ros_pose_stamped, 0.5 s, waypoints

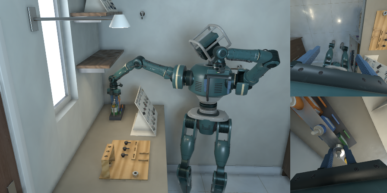R -8 -777 939, 0 -1 -100, 16 99 -1, 33. L 411 68 1261, 0 0 -100, 0 -100 0, 110. Base. Camera 1738 124 1683, -89 -32 -34, -33 94 -1
right_pose: {position: {x: -0.0083, y: -0.7774, z: 0.9394}, orientation: {x: -0.079, y: -0.997, z: 0.003, w: 0.000}}
right_gripper: {position: 0.0330}
left_pose: {position: {x: 0.4114, y: 0.0679, z: 1.2606}, orientation: {x: 1.000, y: 0.001, z: 0.001, w: 0.000}}
left_gripper: {position: 0.1100}
base: {forward: 0.0000, left: 0.0000, turn_left: 0.000}

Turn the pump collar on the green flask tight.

right_pose: {position: {x: -0.0083, y: -0.7774, z: 0.9384}, orientation: {x: -0.507, y: -0.862, z: 0.002, w: 0.001}}
right_gripper: {position: 0.0480}
left_pose: {position: {x: 0.4114, y: 0.0678, z: 1.2606}, orientation: {x: 1.000, y: 0.001, z: 0.000, w: 0.000}}
base: {forward: -0.0002, left: 0.0001, turn_left: 0.000}
